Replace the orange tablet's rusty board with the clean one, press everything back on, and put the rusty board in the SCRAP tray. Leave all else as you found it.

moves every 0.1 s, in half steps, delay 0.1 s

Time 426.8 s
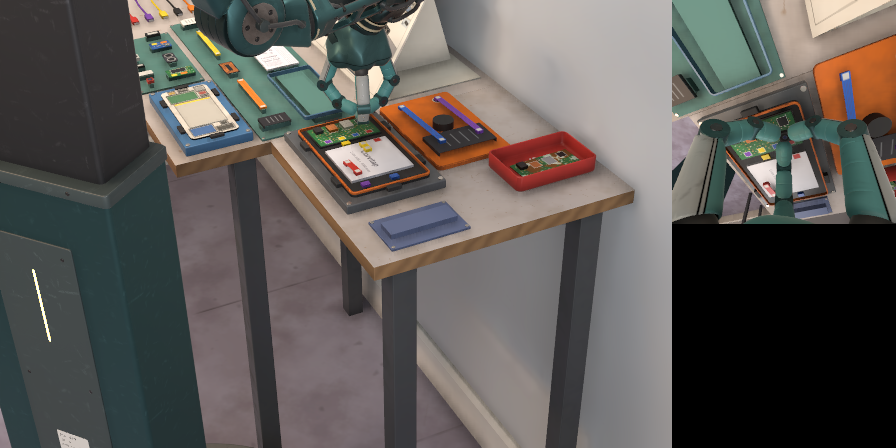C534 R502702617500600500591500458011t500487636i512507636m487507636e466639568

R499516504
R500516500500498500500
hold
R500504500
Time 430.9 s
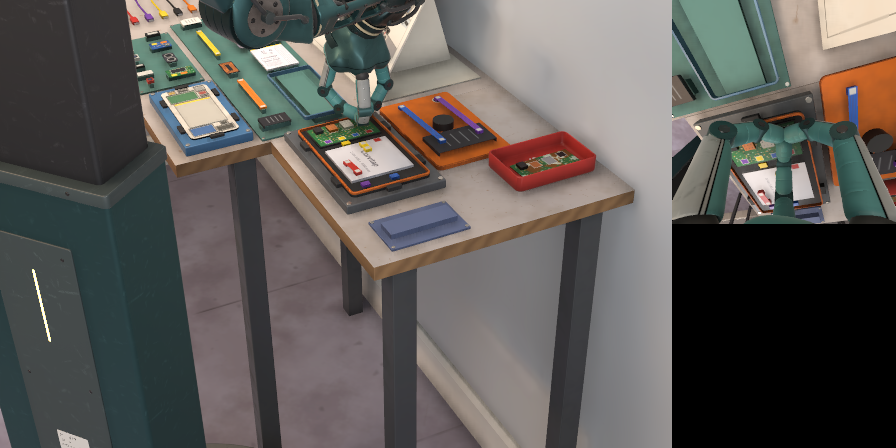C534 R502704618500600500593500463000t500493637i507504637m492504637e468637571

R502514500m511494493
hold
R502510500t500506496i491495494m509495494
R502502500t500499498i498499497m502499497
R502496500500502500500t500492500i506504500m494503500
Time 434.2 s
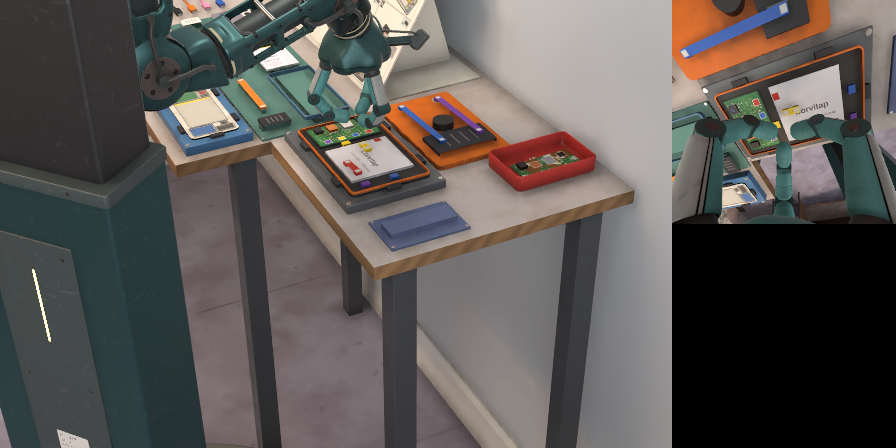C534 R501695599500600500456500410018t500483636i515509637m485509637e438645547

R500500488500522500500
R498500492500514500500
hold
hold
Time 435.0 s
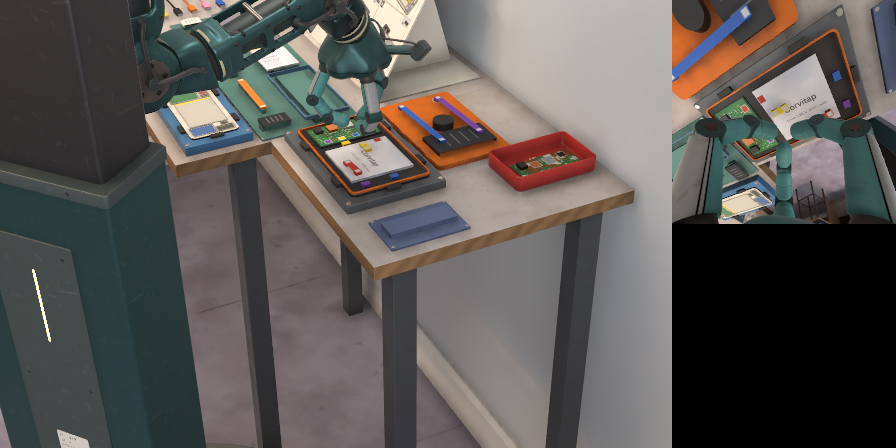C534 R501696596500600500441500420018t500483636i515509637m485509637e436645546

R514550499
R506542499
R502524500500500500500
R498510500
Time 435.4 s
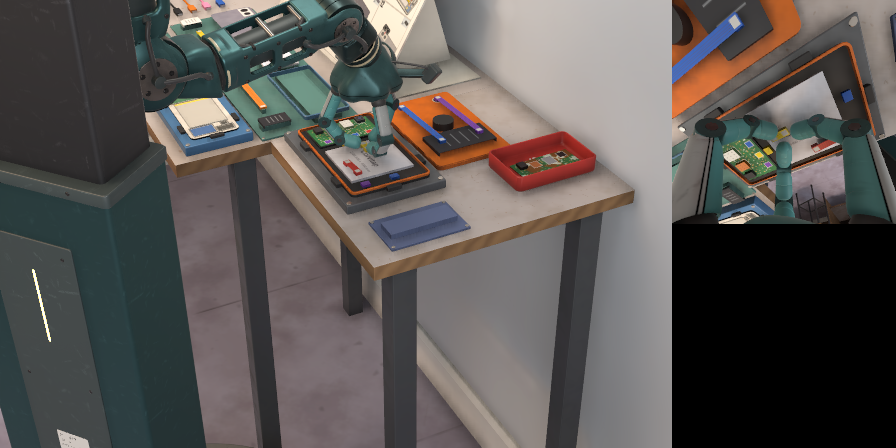C534 R505704596500600500441500420018t500483636i515509637m485509637e438645547

R498504500
hold
hold
Rt500505500i496498500m504498500
hold
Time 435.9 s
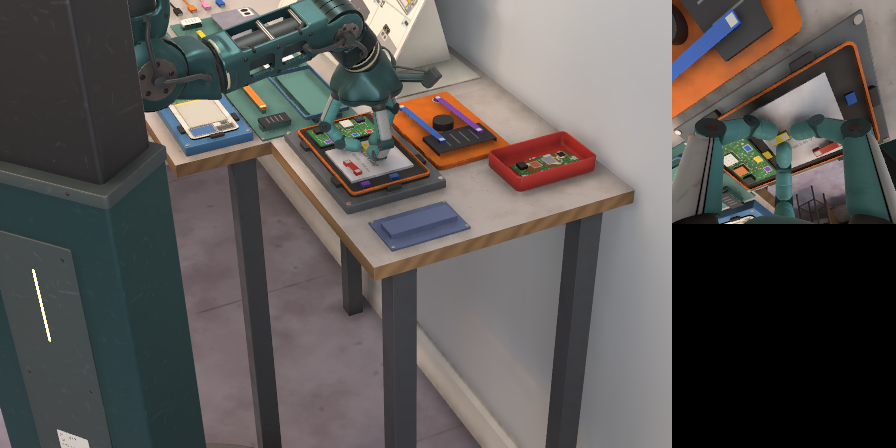C534 R505705596500600500441500420017t500483636i515508636m485508636e438645547

hold
Rt500499501i496498501m500500501
Ri496498501
Rt500500499i499500500m501499500
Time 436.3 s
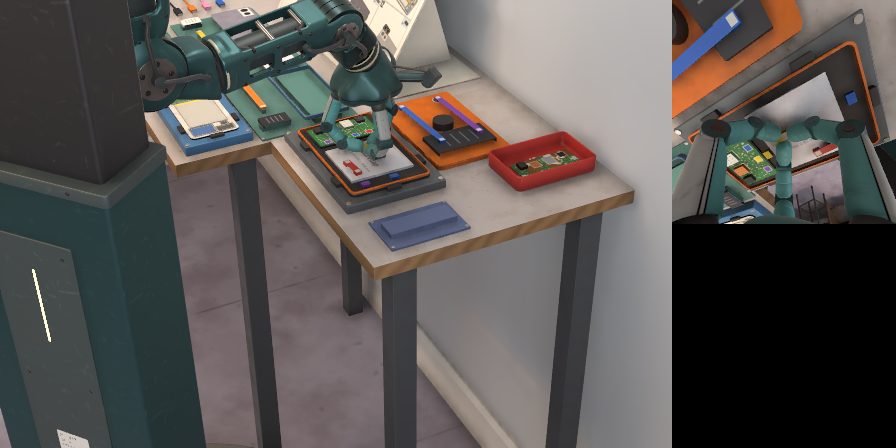C534 R504705596500600500441500420009t500487636i510506636m488507636e438645547

Rt500503498i498499497m504497497
Rt500504498
R500502500
R500498498i499499499
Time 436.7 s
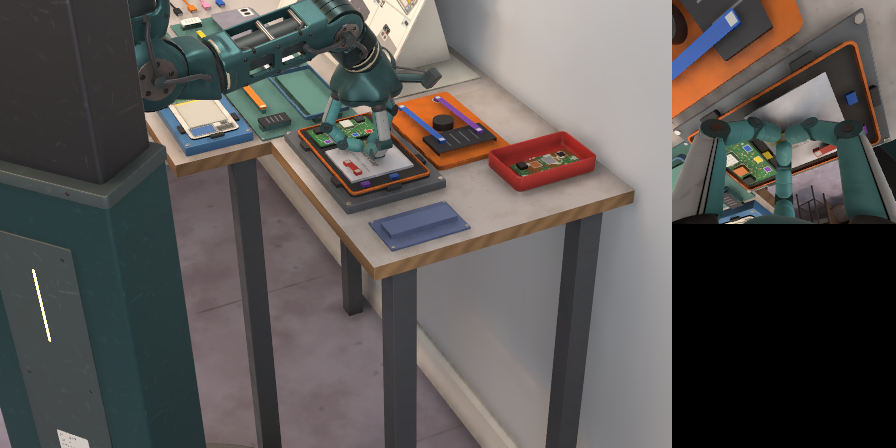C534 R504706596500600500441500420007t500487635i509505635m489506635e438645547

R500494498i499499500m503497498
R500494500m503497498
R498490502m504497498
R498484502t500504498i497498498m505496497
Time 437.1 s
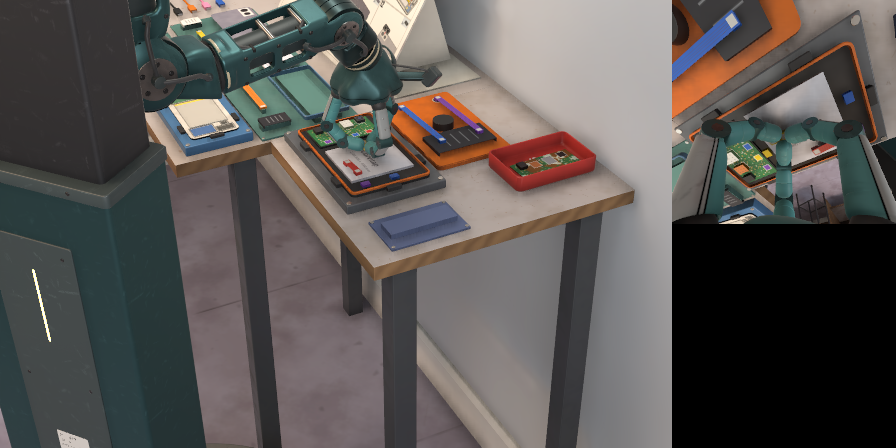C534 R504705596500600500440500420007t500488636i509505635m489506636e438645547

R493480505m505496497
R484478511
R475486519
R468496526i497498499m505496496
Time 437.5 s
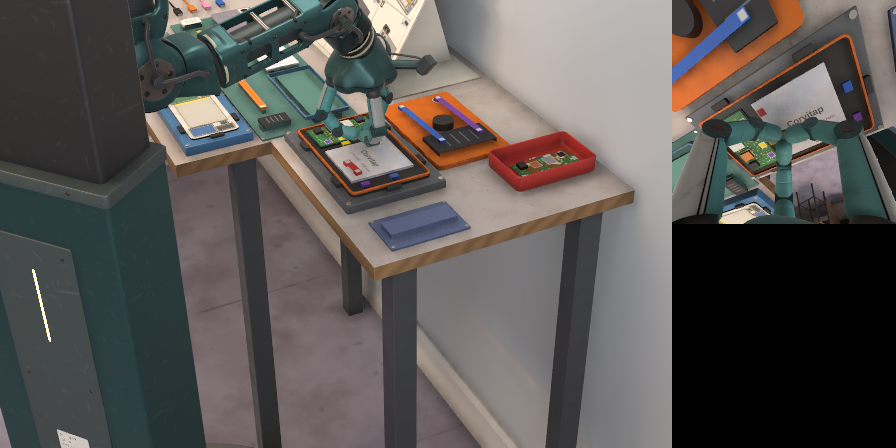C534 R502701597500600500441500420007t500488636i509505635m489506636e437645546

R470508524m505496496
R480518514
R489522506m505496496
R496520503m505496496
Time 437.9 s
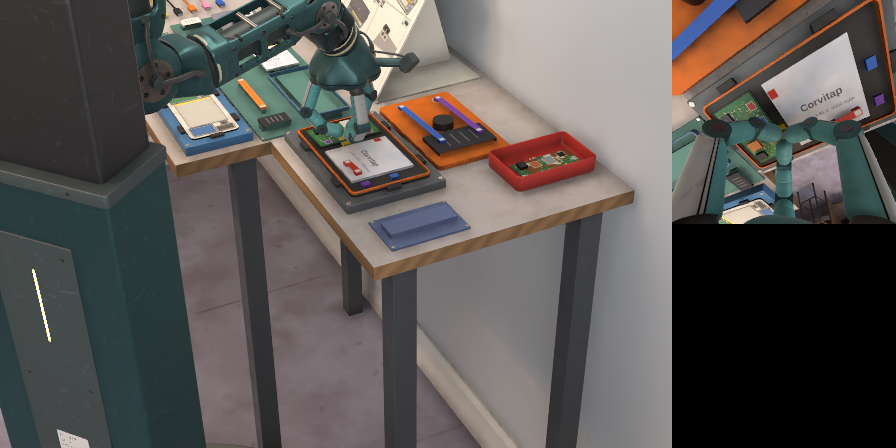C534 R497703601500600500440500420007t500488636i509505636m489506636e436645545

R500514500m505496496
Ri498498498m505496496
Ri497498498m505495496
Ri496498497m506495495
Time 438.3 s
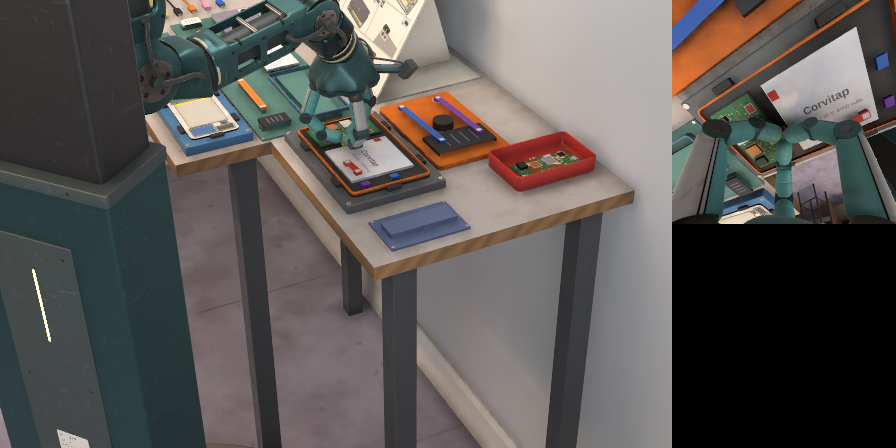C534 R497705602500600500440500420007t500488636i509505636m489506636e436645545

Rt500505497i496497497m506494495
Rt500503498i498498498m503497497
Rt500499500i500500501m501500500
Ri501501500m499500500
Rt500498500i502501500m498501500
Rt500497500i503502500m497502500
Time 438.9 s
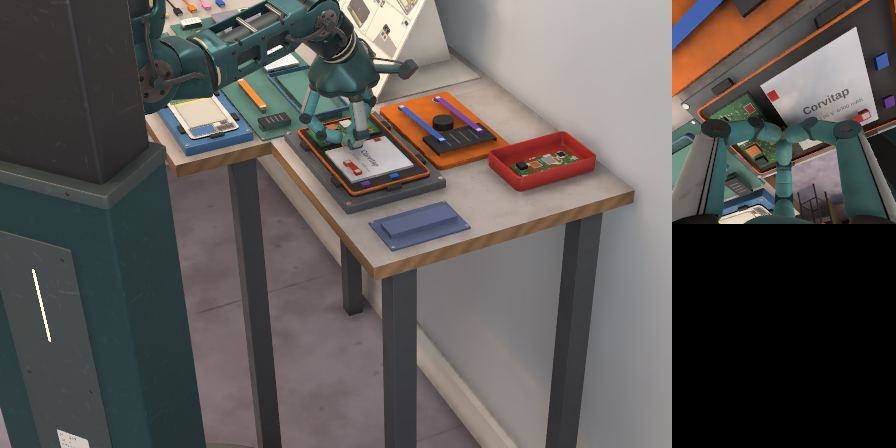C534 R497705602500600500440500420007t500487636i509505636m489506636e436645545

R500502500t500496500i503502500m497502500
Rt500496500i503502500m497502500
Rt500498500i503502500
R500496500
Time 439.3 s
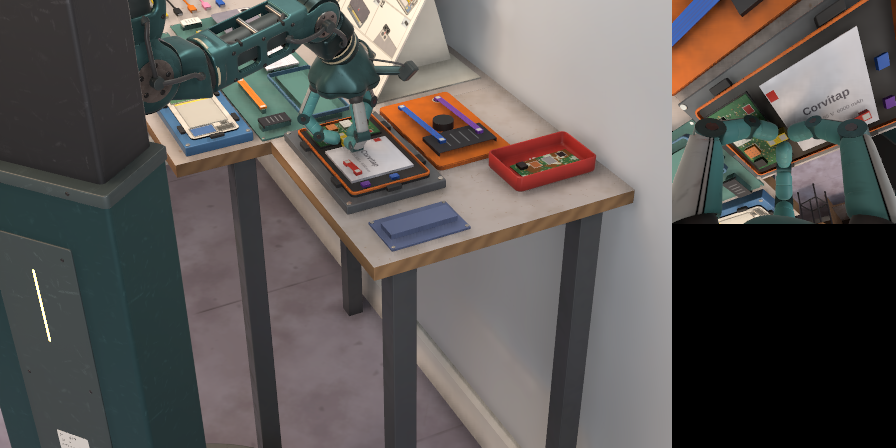C534 R497705601500600500441500420016t500483636i513507636m486508636e436645545

R500494500t500500501i502501501
R500492500
R500490500
R500482500
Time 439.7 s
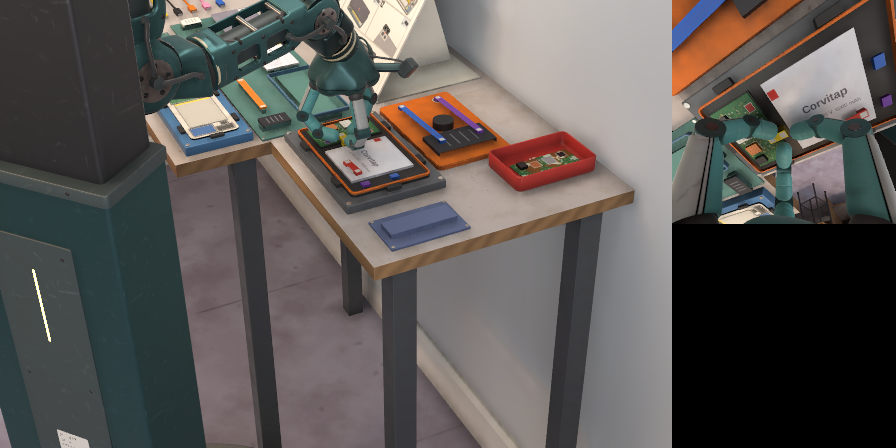C534 R497704601500600500441500420018t500483637i515508636m485509636e436645545

R502474498500498500500m500500501
R501466484500496500500
R501462463500494500500
R500470437500492500500
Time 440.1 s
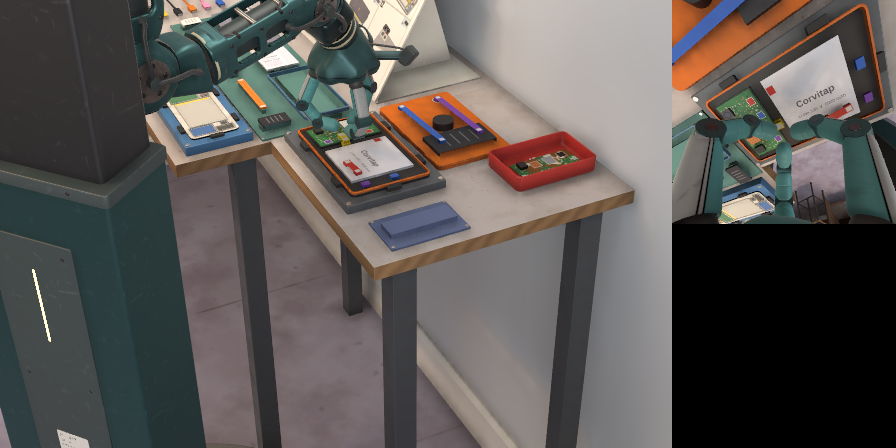C534 R497698599500600500442500418018t500483637i515508636m485509637e435645544

R500484414500492500500
R500496416500492500500
R502500436498494500500
R501500463498496500500
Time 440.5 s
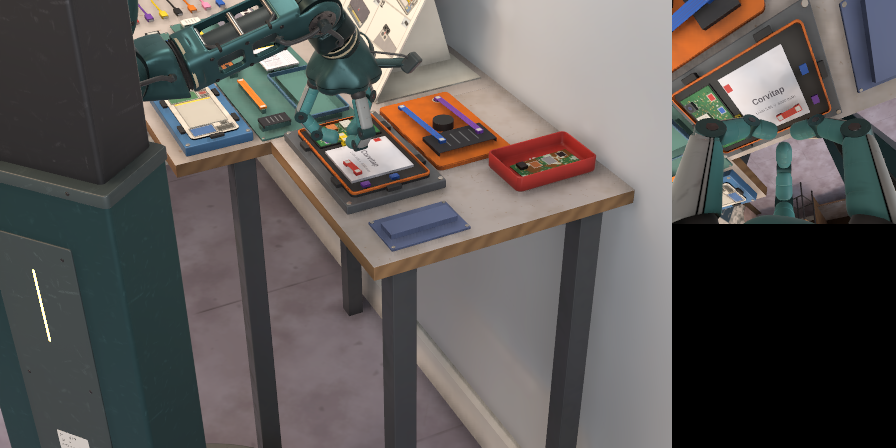C534 R497695583500600501447501415018t500483637i515508636m485509637e427644543

R501500485
hold
hold
R512512498
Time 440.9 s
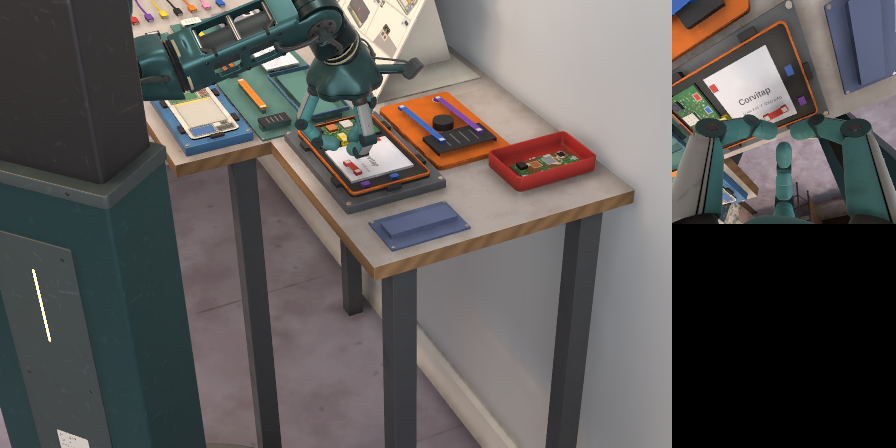C534 R497695580500600500448500415018t500483637i515508636m485509637e426644543

R520524498
R518540501
R510550500
R504542499
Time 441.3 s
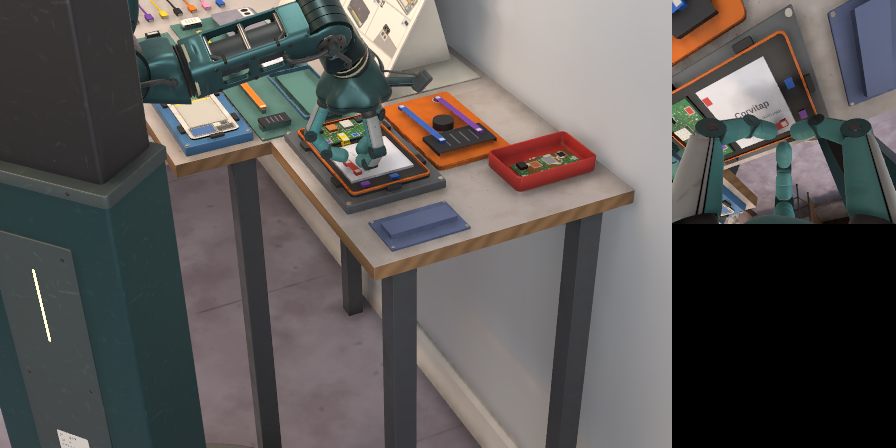C534 R500701580500600500448500415018t500483637i515508636m485509637e428644544

R502524500
R500510500
hold
hold
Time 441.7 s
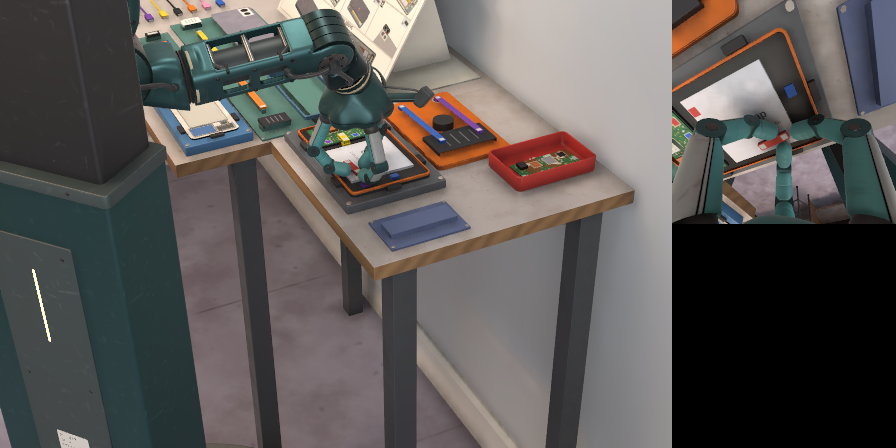C534 R501705580500600500448500415018t500483636i515508636m485509636e429644545

Rt500505500i496497500m504498500
hold
Rm504498500
Ri496498500
